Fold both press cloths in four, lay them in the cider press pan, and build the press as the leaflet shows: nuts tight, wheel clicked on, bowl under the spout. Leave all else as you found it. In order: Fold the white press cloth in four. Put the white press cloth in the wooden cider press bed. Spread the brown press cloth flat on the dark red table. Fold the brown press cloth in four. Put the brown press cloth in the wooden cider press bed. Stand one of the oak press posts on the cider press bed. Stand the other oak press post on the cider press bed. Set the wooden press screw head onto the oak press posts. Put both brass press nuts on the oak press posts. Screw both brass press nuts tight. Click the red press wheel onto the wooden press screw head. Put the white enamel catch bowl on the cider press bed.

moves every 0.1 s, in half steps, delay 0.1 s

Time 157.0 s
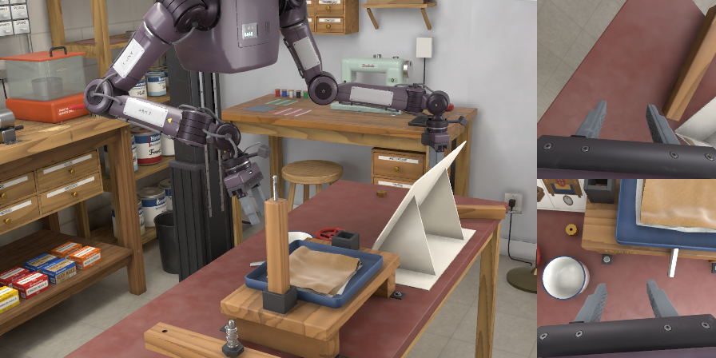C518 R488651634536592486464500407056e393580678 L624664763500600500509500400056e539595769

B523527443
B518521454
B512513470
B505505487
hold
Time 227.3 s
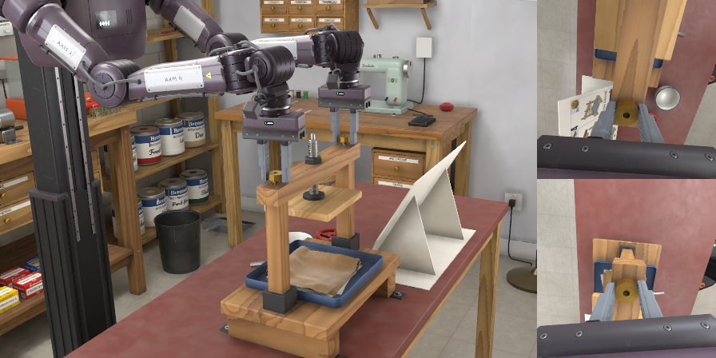C518 R499601556500600500406500535031e417557594 L538602624500600500411500545030e469553679

hold
hold
R496500501500546500500 L496496501500546500500
R496500501500592500500 L495496503500592500500
R497500503500606500500 L495496503500606500500
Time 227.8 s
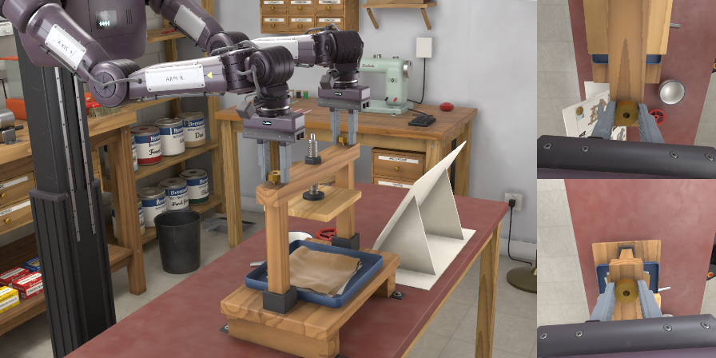C518 R499601556500600500418500557031e417557594 L538602624501600500424500566030e470552679

R497500503500608500500 L498496502500606500500
R496500501500608500500 L496496501500606500500
R496500501500606500500e523472505 L496496501500606500500
R495500503500606500500 L496496501500606500500
R496500501500608500500 L493496503500606502500
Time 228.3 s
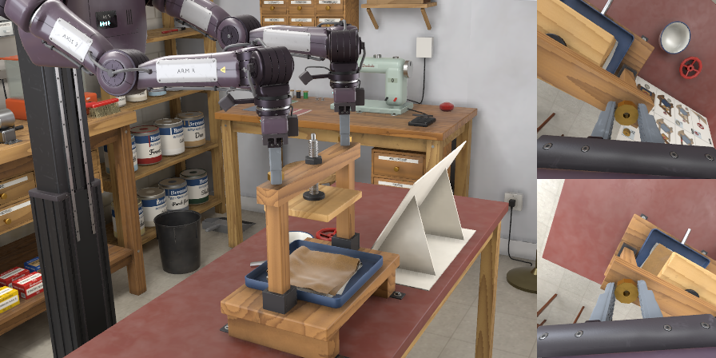C518 R499602556500600500506500600031e421552595 L539602624501600500517499598030e477543680

R496500501502608500500 L493496503500606502500
R495500503502606500500 L495496503500606500500e511472498
R493500503500606500500 L496496501498606500500
R493500503500602498511 L494496501500602500511
R493500503500574498500 L493496503500574500500
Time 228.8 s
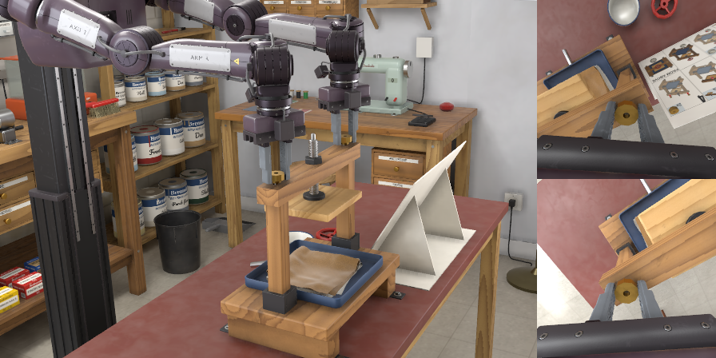C518 R499602556500600500589500545030e428541597 L538602624500600500593500536030e481534680

R495498503500534500500 L494496501500536500500
R496498501500474500500e497508497 L494496501500474500500
R496498501500418498500 L493496503498418500500
R492498500500394500500 L493498505498396500500e493522503
R491496502500392500500 L493498505500394500500
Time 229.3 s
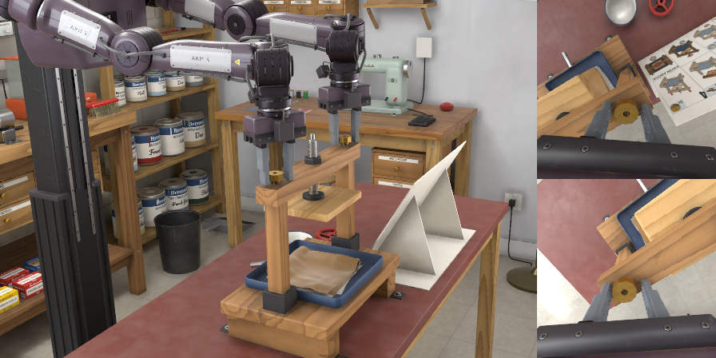C518 R499602556500600500581500559042e428541597 L539602623501600500587500550041e481534680

R491496502500392500500 L493498503500392500500e488524497
R494496501500392500500 L493498503500392500500
R494498501500394500500 L491498502500394500500
R494498501500394498500 L493496503500394500500
R494498501500394498500 L493498503500394500500
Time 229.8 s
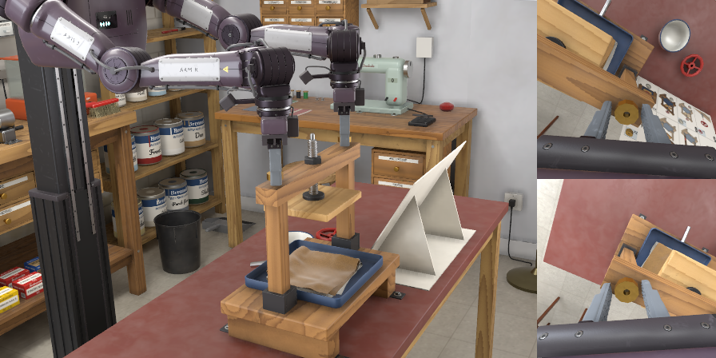C518 R499602556500600500490500600042e422551595 L539602623500600500501500600041e478542680

R496496501500394500500 L493498503500392500500
R496496501500394500500 L493498503500394500500
R496498501500398500460 L495496503500400500460
R496498501500426498500 L496496501500426500500
R498500502500466498500 L496498501500464498500
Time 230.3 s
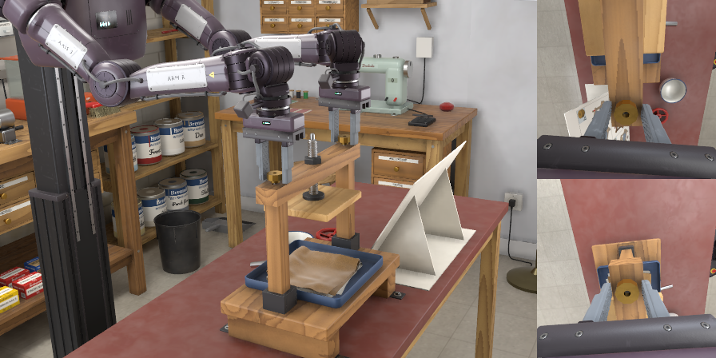C518 R498602556500600500411500546042e417557594 L538602624500600500417500556041e471551679

R498498502500528500500 L495498503500528498500
R498498502500582500500 L495498503500582500500e518476500
R498498502500604500500 L497498503500604500500
R498498502500608500500e520474503 L497498503500608500500
R498498502500608500500 L498498502500608500500
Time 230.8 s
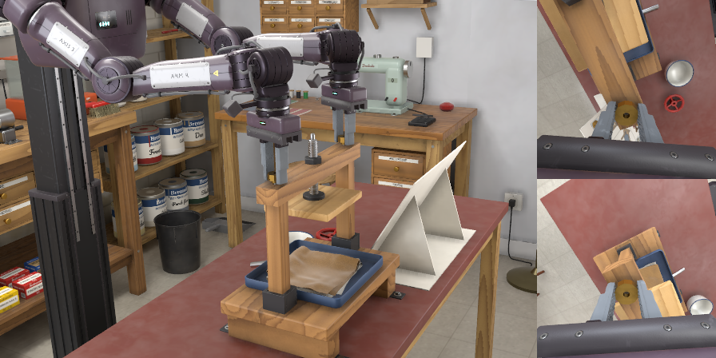C518 R499602556500600500447500585029e419555594 L538602624500600500456500590029e473549679

R498498502500608500500 L496498501500608500500
R497498503500608498500 L495498503498606500500
R497498503500606498500 L496498501498606500500
R496498501500606498500 L496498501498606500500
R496498501502606498500e525460508 L496498501498606500500
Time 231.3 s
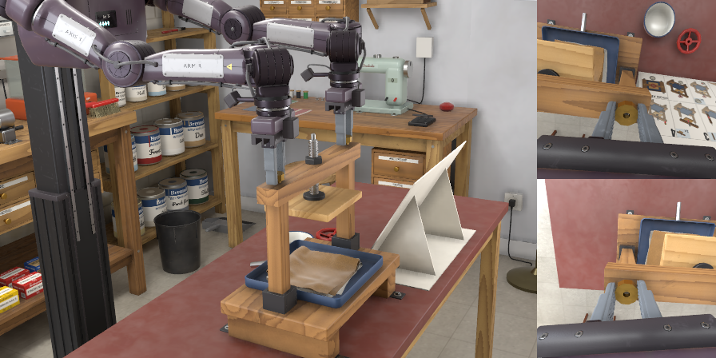C518 R499602556500600500546500589029e424548596 L538602624500600501555499583029e480538680

R496498501502606498500 L496498501498606500500
R495498503500602498512 L496498501498602500512
R495498503500576498500 L494498501498576500500
R496498501502536498500 L494498501498536500500
R496498501502472498500 L494498499498474500500e498506500
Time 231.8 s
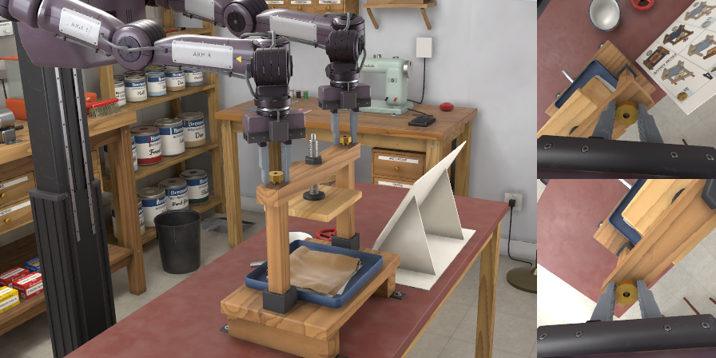C518 R499602556500600499597501523029e430538598 L538602624500600500599500514029e482531679

R496498501500418498500e489524495 L494498499498418500500
R494498501500396498500 L493498503500396500500
R492496500500392500500 L493496505500392500500e492522500
R491496502500392500500 L493496505500394500500
R491498502500392500500 L493498505500392500500
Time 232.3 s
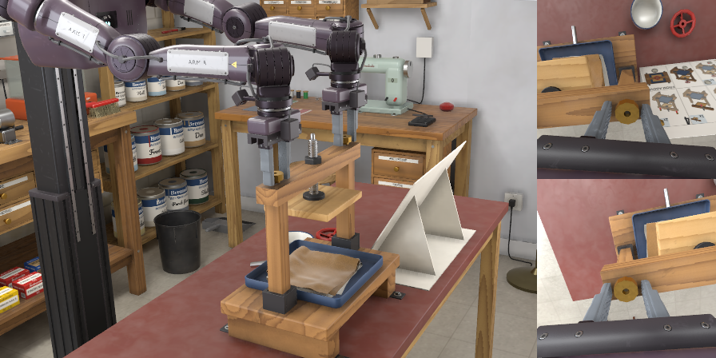C518 R499602556500600500550500587041e427544596 L539602623500600500559500581041e480536680

R494498501500394498500e477532493 L493498503500392500500
R494496501500394498500 L493498503500394500500
R494498501500394500500 L493496503500394498500e478536497
R496498501500394500500 L491496502500394498500
R498498502500394498500 L491498502500394500500
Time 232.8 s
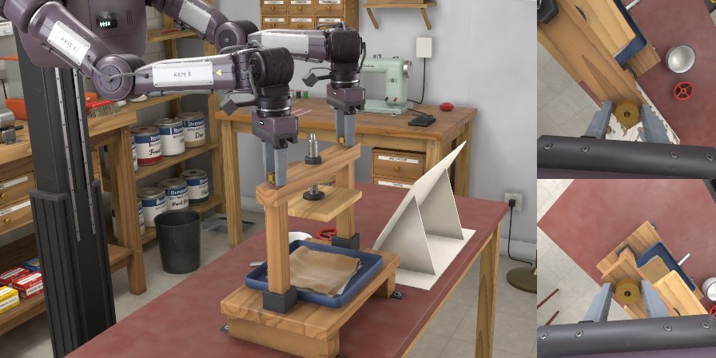C518 R499602556499600500451500587041e420554594 L538602624500600500460500592041e475546680

R496498501500400498460 L496498501500400500460
R496498501500426500500 L496498501500428500500
R498498502500456500500 L495498503500458498500
R498498502500482500500 L498498502500480498500
R498498502500496500500
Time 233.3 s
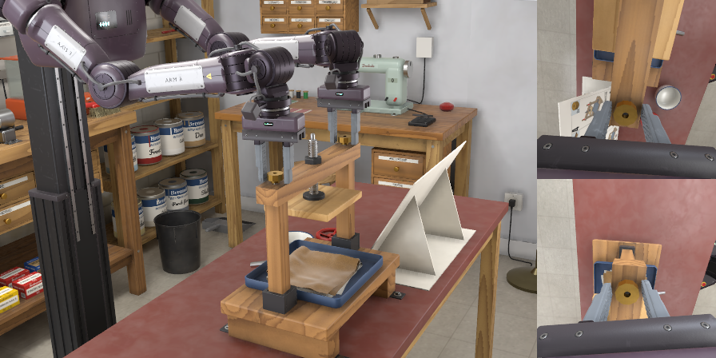C518 R499602556500600500406500535039e417557594 L538602624501600500411500545039e470553679

hold
hold
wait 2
R496498501500546498500 L495496503498546500500
R495498503500592498500 L495498503500592500500
R498498502500606500500 L497498503500606500500
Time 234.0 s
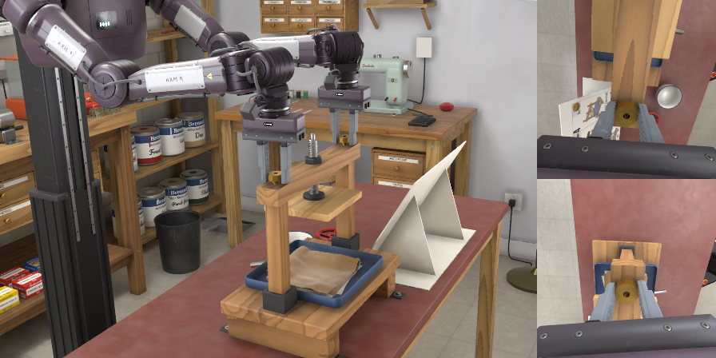C518 R498602556500600501412500548031e417557594 L538602624500600500418500557030e471552679

R498498502500608500500 L497498503500608500500
R498498502500608500500 L496498501500608500500
R498498502500606502500 L496496501500606500500
R496498501500606502500 L495496503500606500500
R495498503500608500500e524464510 L495496503500606500500e515468499
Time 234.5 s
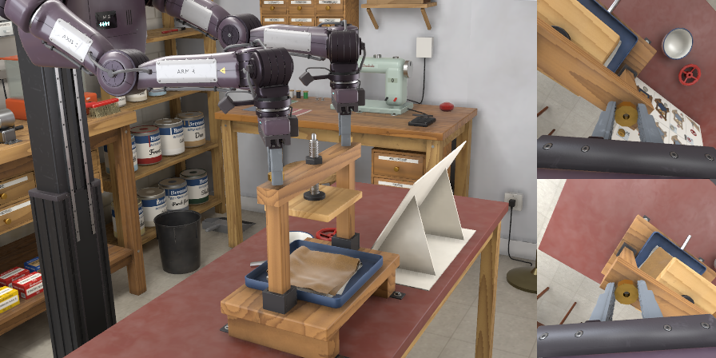C518 R499602556500600500496500600030e422551595 L538602624500600500507500600029e478541680

R495498503500608500500 L493496503500606500500
R494498501500606500500 L494496501500606500500
R493498503500606500500 L494496501500606500500
R495498503500602500512 L494496501498602500512
R495498503502574500500 L494496501498576500500
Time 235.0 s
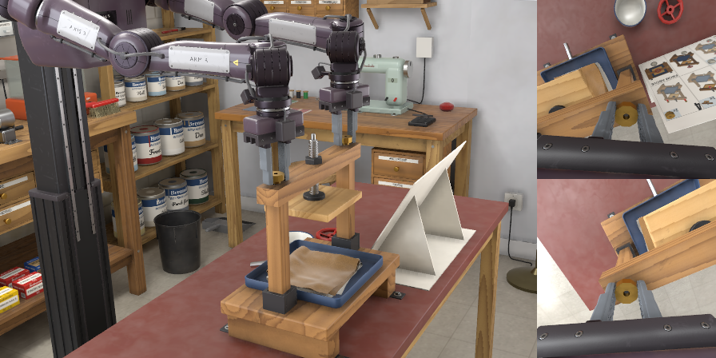C518 R499602556500600500584500554029e428541597 L538602624500600500589500546029e481533680

R495498503502534500500 L494496501500536500500
R495498503500472498500e495510497 L494496501500474500500
R493498503500418498500 L493498503500418500500e495518503
R492498500500396500500 L493498505498396500500
R492496500500392500500 L493498505500394500500
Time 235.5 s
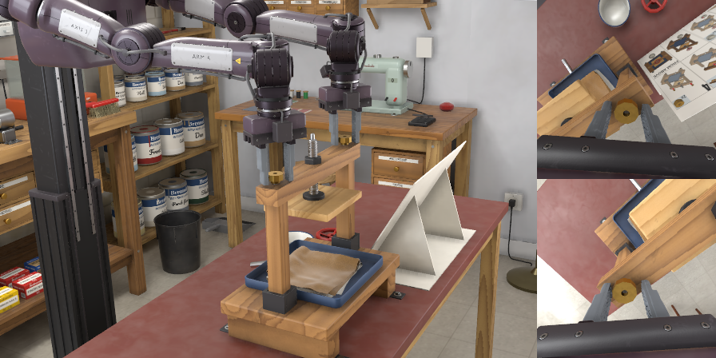C518 R499602556500600500591500541041e429541598 L539602623500600500595500531041e481533680

R493496503500394500500e481532492 L493498505500392500500
R494496501500394500500 L491498502500392500500
R492498500500392500500 L493496503500394500500
R494498501500392498500 L493496503500394500500
R493498503500394498500 L493498503500392500500
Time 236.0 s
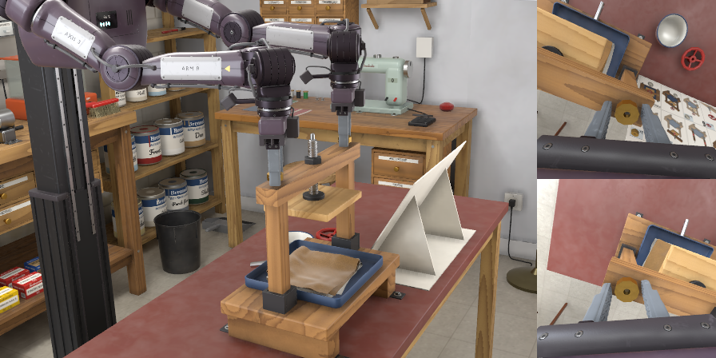C518 R499602556500600500500500600041e422550595 L539602623500600499512501599041e478541680

R496496501500396498500 L493498503500392500500
R496498501500394500500 L493498503500394500500
R496498501500398500460 L495498503500400500460
R496498501500426500500 L496496501500426500500
R496498501500464500500 L496496501500464498500
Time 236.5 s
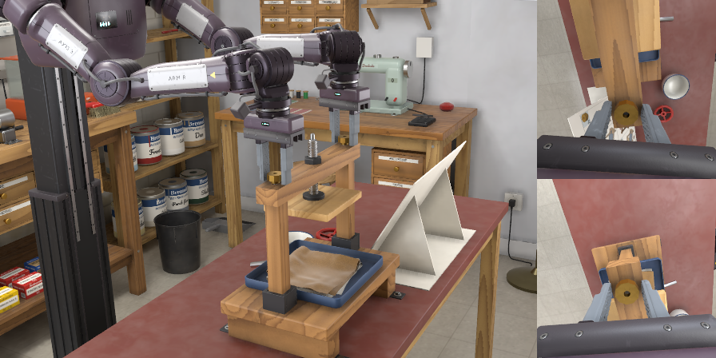C518 R499602556500600500415500553041e417557594 L538602624500600499421500562041e472550679

R498498502500528500500 L495498503500528498500
R498498502500582500500 L495498503500582500500
R498498502500604500500 L497498503500604500500e528460502
R498498502500608500500 L497498503500608500500
R498498502500608500500e523472505 L497498503500608500500
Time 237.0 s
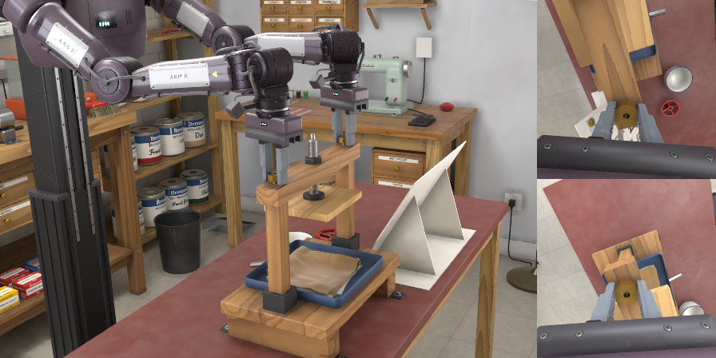C518 R498602556500600500438500579029e419555594 L538602624500600500447500585029e474548680

R498498502500608500500 L498498502500608498500
R498498502500608498500 L496498501500606498500
R498498502500606498500 L496498501498606500500
R498498502500606500500 L496498501498606500500
R496498501500606500500 L496498501498606498500
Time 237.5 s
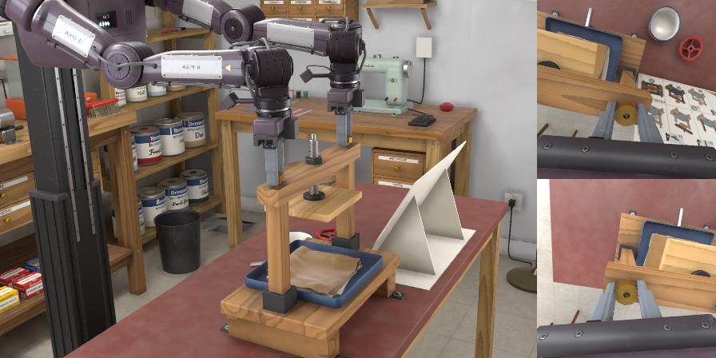C518 R499602556500600500537499593029e425547596 L538602624500600500546500589029e480536680

R495498503500606500500 L496498501498608500500e505482497
R495498503500602500512 L496498501500602500512
R496498501500574498500 L494498501498574498500
R494498501500536498500 L494498501498536498500
R494498501500474498500 L496498501500474500500
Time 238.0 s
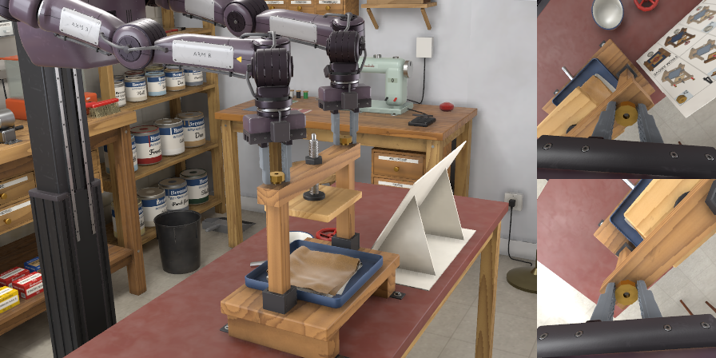C518 R499602556500600499596500526029e430538598 L538602624500600500599500516035e482532679

R496496501502418500500e489522493 L493496503500420500500
R494496501500396500500 L491496504500396500500
R489498502500392500500 L493496505500392500500
R491498502500392500500 L493496503500392500500e490524500
R494496501500392500500 L493498503500392500500
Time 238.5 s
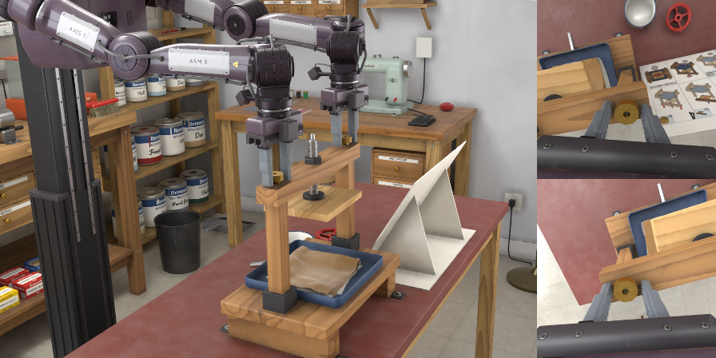C518 R499602556500600500559500581041e427544597 L539602623500600500567500574041e481534680

R493496503500394498500 L493498503500392500500
R494498501500394498500 L493498503500394498500
R494498501500392500500 L493498503500394498500
R494496501500394500500 L493498503500394500500
R496498501500394500500 L493496503498394500500
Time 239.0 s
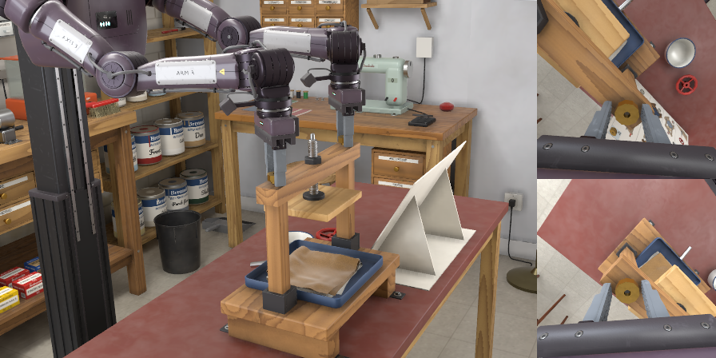C518 R499602556500600500460500592041e420553594 L539602624500600500470500596041e476544680

R496498501500398498460 L493496503500398500460
R496498501500426498500 L493498503500426500500
R496498501500458500500 L496498501500458498500
R498498502500482500500 L497498503500482500500
hold
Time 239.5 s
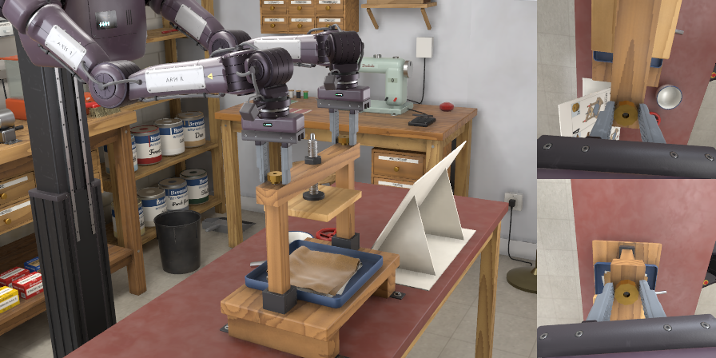C518 R498602556500600500407500537031e417557594 L538602624500600500412500547030e471552679

hold
hold
hold
hold
R498498502500546500500 L496498501500546498500
R498498502500592500500 L496498501500592498500
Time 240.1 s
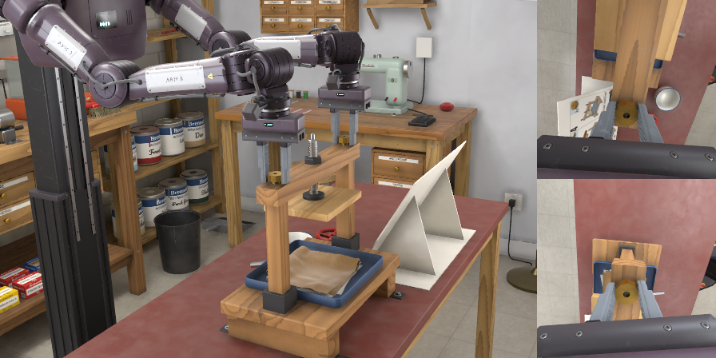C518 R498602556500600500406500535030e417557594 L538602624500600500411500545029e471552679

R498498502500606500500 L496498501500606500500
R498498502500608500500 L496498501500606500500
R498498502500608500500e523472505 L495498503498606498500
R498498502500606500500 L495498503498606498500
R496498501500608498500 L496498501498608500500
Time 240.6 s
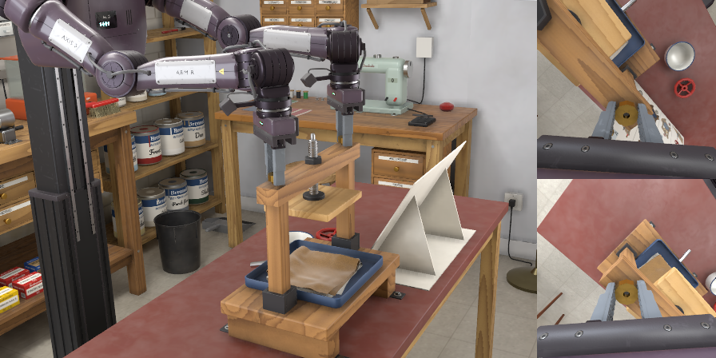C518 R499602556500600500476500597029e421552594 L538602624500600500486500599029e478542680

R495498503500608498500 L496498501500608500500
R498498502500606498500 L496498501500606500500
R498498502500606500500 L496498501498606500500e505480497
R495498503500608500500 L496498501498606500500
R495498503500602498512 L494498501498602500512
